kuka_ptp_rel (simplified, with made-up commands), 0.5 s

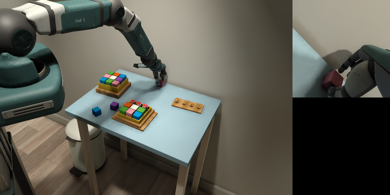R joints -28 88 57 -8 -9, 681 347 33, 15 -3 -99, 81 58 11, 23, tips 15 20 124, 16 74 126, 7 44 74. Torso joints 816. Base. Camera 103 -634 743, 36 72 -59, 90 -44 2

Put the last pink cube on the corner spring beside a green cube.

GRIP(12.1)
SET_thumb({thumb_x 0.0, thumb_y 4.1, thumb_z 0.1})
SET_index({index_x 0.5, index_y -5.4, index_z -0.7})
SET_middle({middle_x 0.0, middle_y 0.0, middle_z -1.1})
